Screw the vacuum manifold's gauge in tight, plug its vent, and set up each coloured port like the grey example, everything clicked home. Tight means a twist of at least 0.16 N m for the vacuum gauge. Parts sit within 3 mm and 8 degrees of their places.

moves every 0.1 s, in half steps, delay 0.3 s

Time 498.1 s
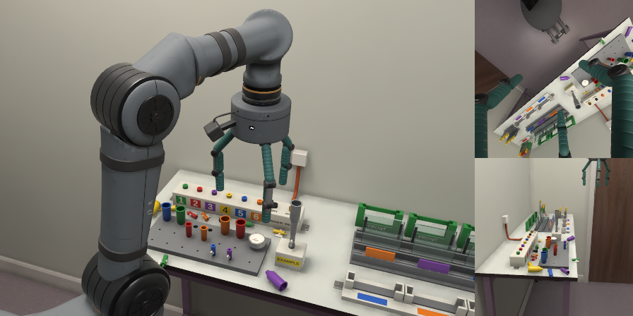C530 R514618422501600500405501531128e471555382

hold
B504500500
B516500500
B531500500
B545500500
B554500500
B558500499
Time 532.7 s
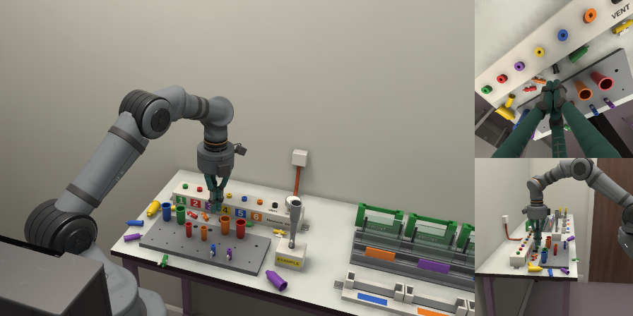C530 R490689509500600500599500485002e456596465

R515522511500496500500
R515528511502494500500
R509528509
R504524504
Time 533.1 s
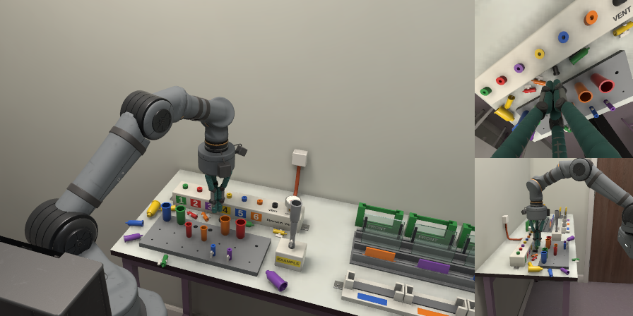C530 R492691511500600499599500486002e458598467

R500516500500500500500
R500510498
R500504500
hold
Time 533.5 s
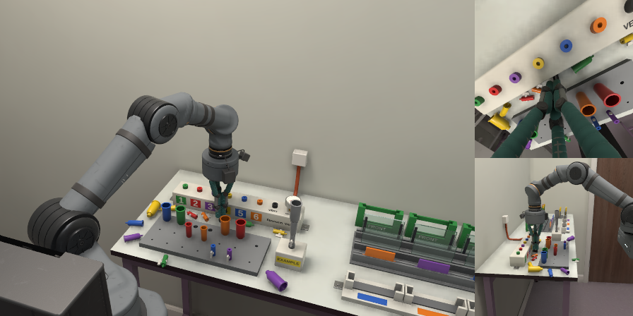C530 R493696512500600500599500489002e460601468

R508502495
R515502489
R519502484
R519502484
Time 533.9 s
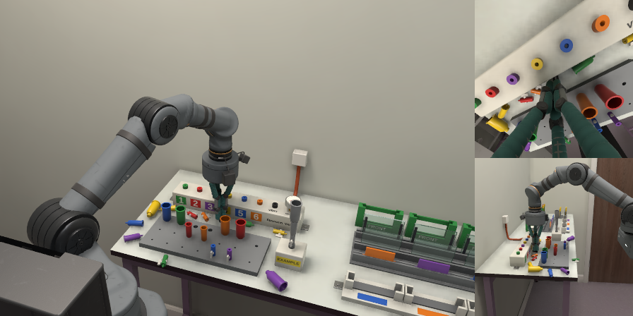C530 R493697512500600500599500489002e460601468

R519502484
R517502485
R509502491
hold
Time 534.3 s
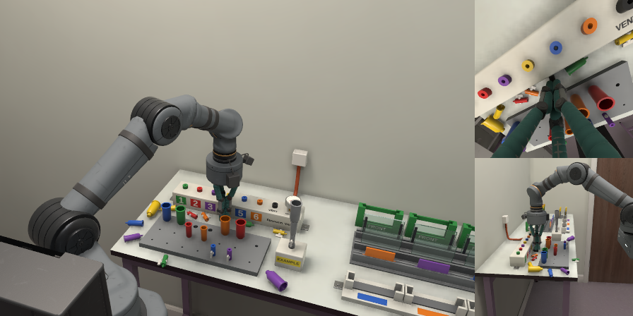C530 R497697509500600500599500489002e462601466

R500502500
hold
R500500500
R500494500
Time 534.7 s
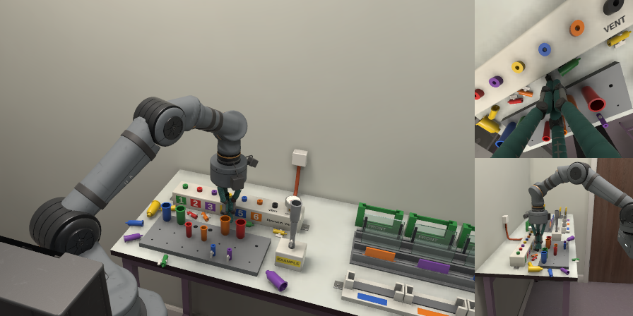C530 R499697507500600500599500489002e463601466

R500484500500500500523
R498468500496500502500
R492458499493502507500
R484472495489504509500
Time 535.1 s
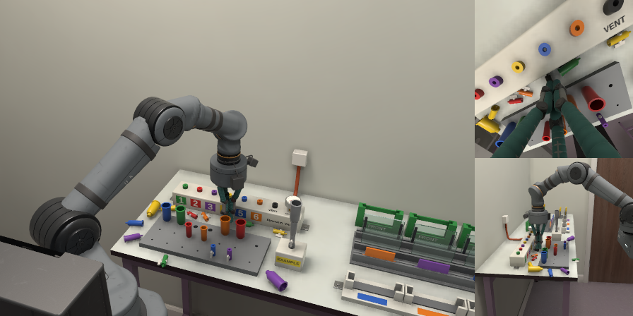C530 R499696507500600500599500489002e463600466

R475492492489502509500
R481508494493502507500
R490514497494502504500
hold
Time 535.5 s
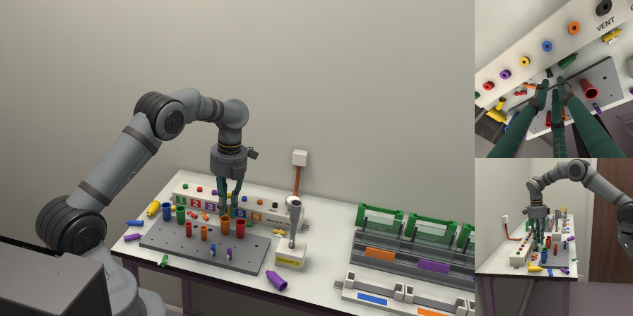C530 R496690506496600494599504487025e464598468

R500504500
hold
hold
R500488500502492500500
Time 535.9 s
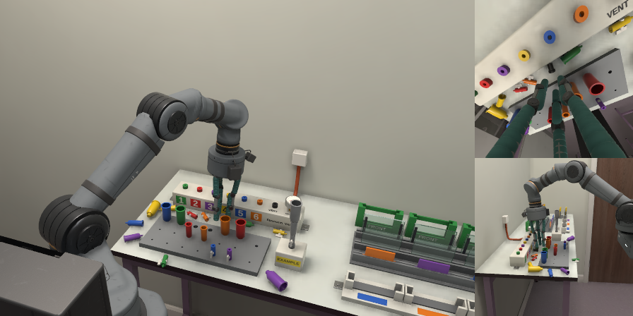C530 R494692506493599491599506486025e464599469

R500474502502480500500
R500464500506454501500
R500460500508428503500
R500460500510412503500
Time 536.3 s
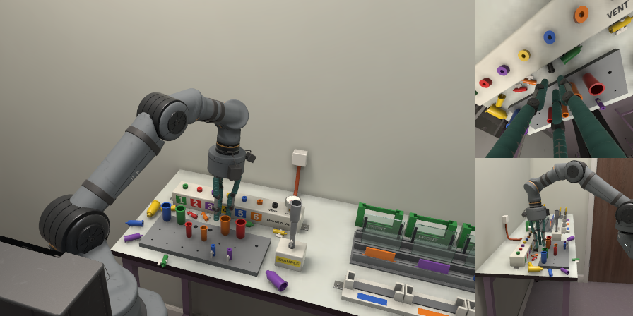C530 R494690506493599491599506490025e464598469

R502460502510406503506
R500464502508404501500
R502466502508404501500e491482487
R504468506508404499500
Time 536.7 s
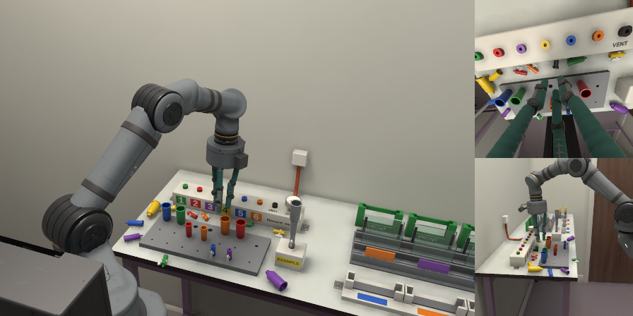C530 R494681506496600494590506543025e462591465

R507474507506404499497
R509494511506404498500
R511520513506406498500
R507536509506408498500
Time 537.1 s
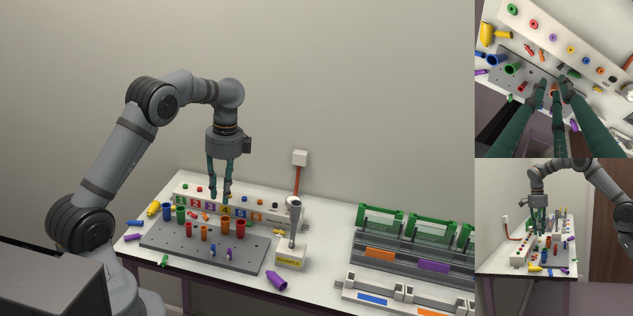C530 R495674507499600498539502592031e460587463

R504544504504418496500
R502544502502446498500
R500536502502478500500
R502522500
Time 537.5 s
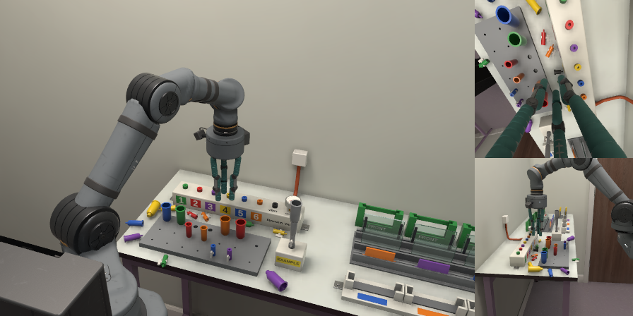C530 R497679509501600501472499596028e461587464

hold
hold
hold
R500514502
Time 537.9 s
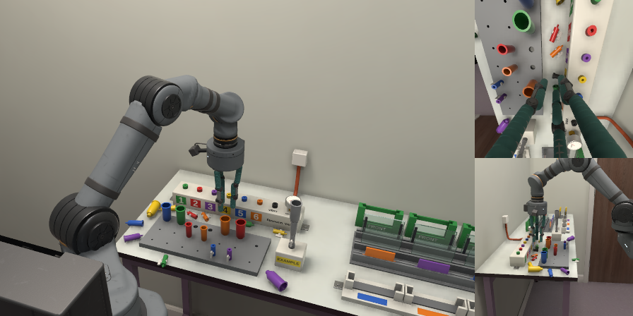C530 R497685509501600502456498590028e462588465

R500528502
R500544502
R500550502
R498548502
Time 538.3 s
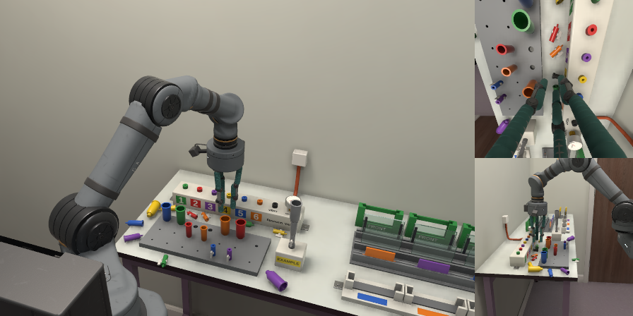C530 R497687509501600502456498590028e463590466

R500538500
R500526500
R500516500
R500508500
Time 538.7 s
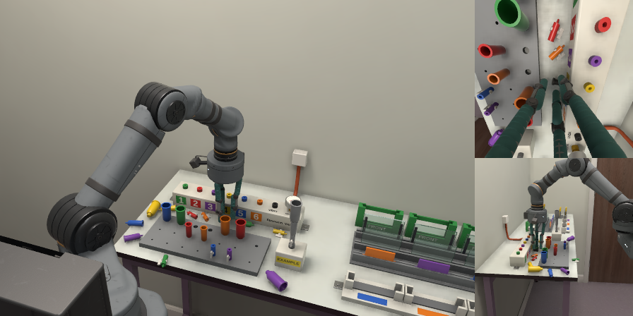C530 R497697510501600502456498590028e465594468

hold
hold
R500500500500500500479
hold
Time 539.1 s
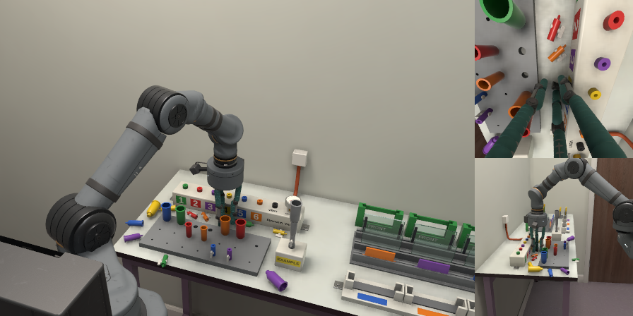C530 R497700510501600502456498590028e465595468

hold
hold
hold
hold
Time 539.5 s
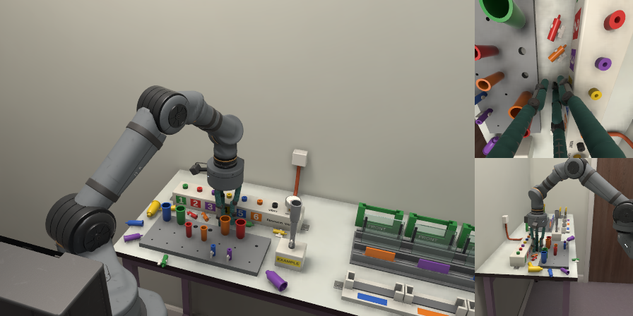C530 R497700510501600502456498590018e465595468

hold
hold
hold
hold
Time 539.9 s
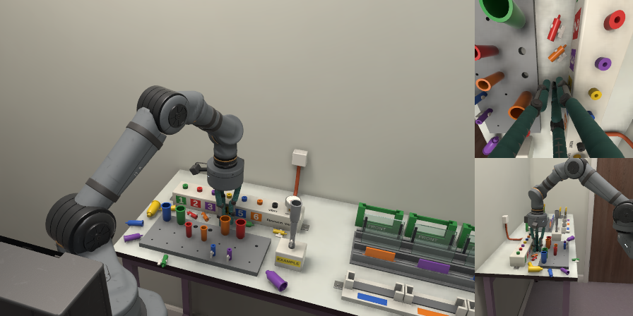C530 R497700510501600502456498590017e465595468

R500498500
R500492500
R500482500
R500472500
R500454500500502500500
R496438496498506500500
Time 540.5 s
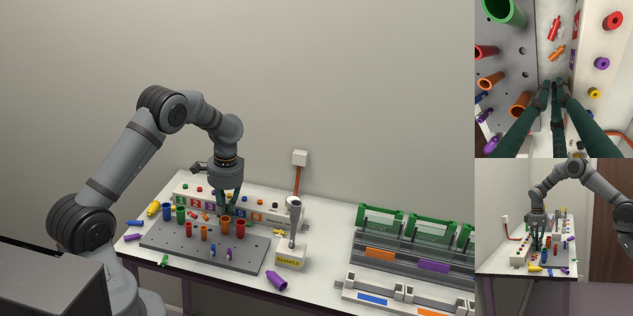C530 R497698510501600502456498590016e465594468

R483424491498520500500
R469418487498536500500e459466471
R452428480498548500500
R437446471498554500500
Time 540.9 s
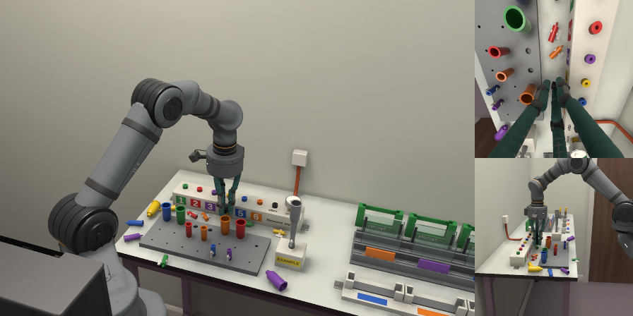C530 R496686509501600502462499593016e461588464

R417468463498562502500
R404488456498568500500
R404510456498568500500
R412528459498562500500
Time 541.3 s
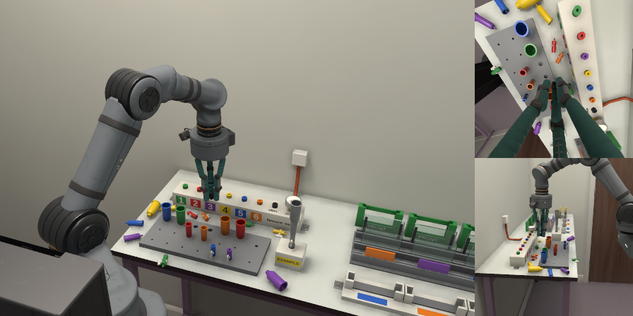C530 R483673503502600502501498600016e449581456

R431550470498552500500
R450568478498542500500
R469574487500526500500
R483570493500512500500
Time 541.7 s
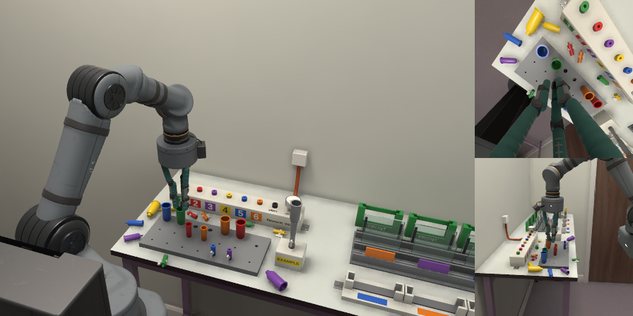C530 R464679494503600500545498589016e436578449

R494554497
R498538498
R500522498
R500512500
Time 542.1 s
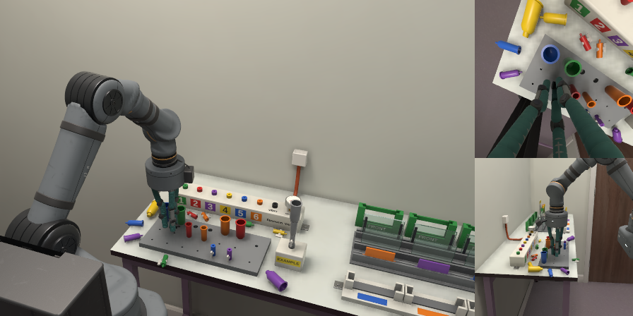C530 R460693493503600499556499583016e436583452

hold
hold
R500502500500500500510
hold
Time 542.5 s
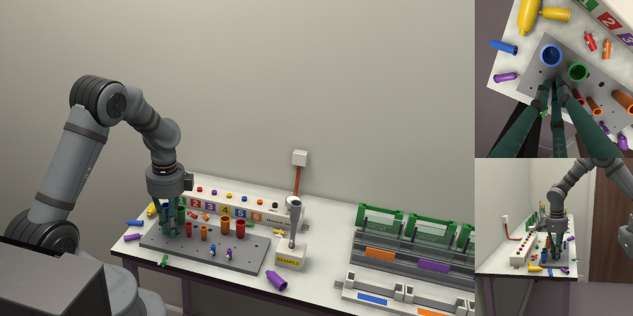C530 R460697492503600500556499583016e436584453

hold
hold
hold
R500502502
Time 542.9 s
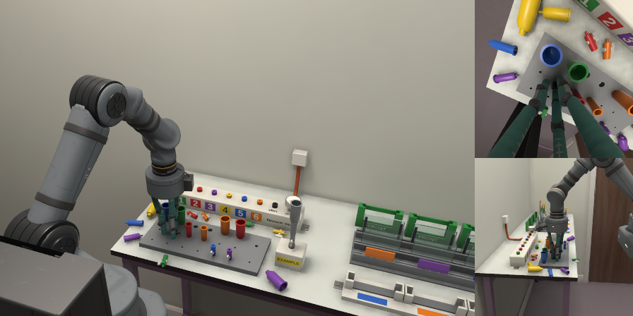C530 R460697492503600500556499583026e436584453

hold
hold
R500494502
R500484502
R500466500500498498500
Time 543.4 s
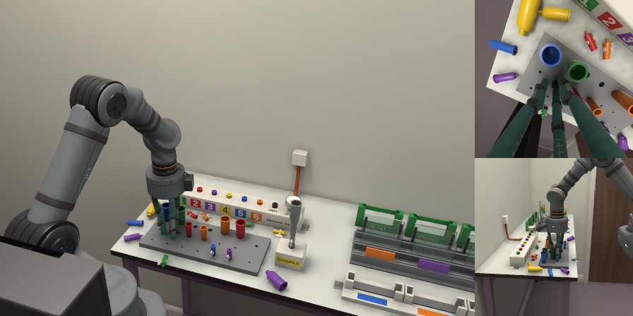C530 R460697492502600500556499583026e437584453

R500450498499490492500
R498442498494466472500
R494440499486444451506e419486471
R494444499477434440500e412498479
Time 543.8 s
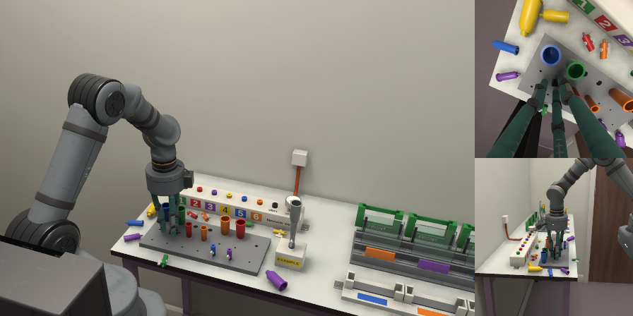C530 R460692492504600500555498584026e434581450

R496448500471434436500e417508493
R502460502463438439500
R506478501457444441500
R506514501451448442500
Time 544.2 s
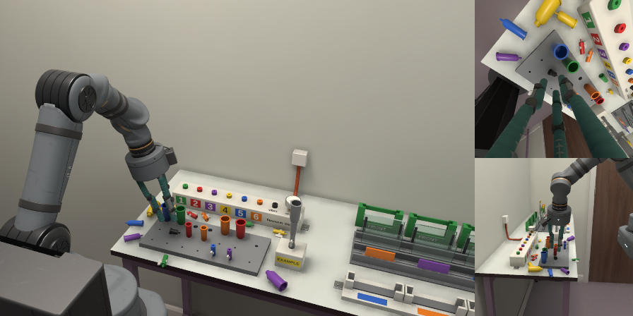C530 R459679492538592497516497599032e417579446

R502546502451456446500
R500554502467472465500
R500546502487488485500
R502526498498496496500
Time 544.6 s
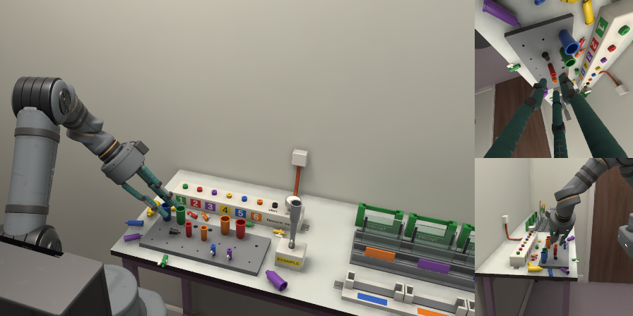C530 R460678492574567494481529594033e405590456

hold
hold
hold
R498502502498502500500
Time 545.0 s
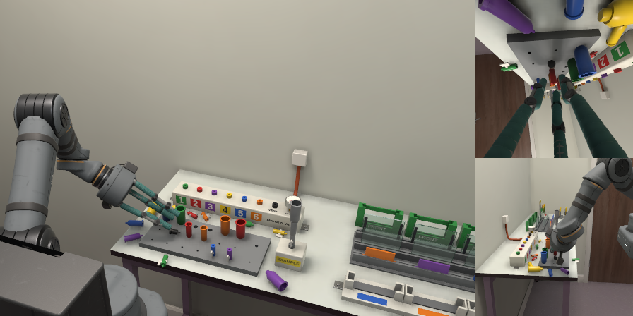C530 R459686492582557495477541588032e403596461

R495506506498504500500
R493518509500506500500
R495528506502506500500
R498532502500504500500
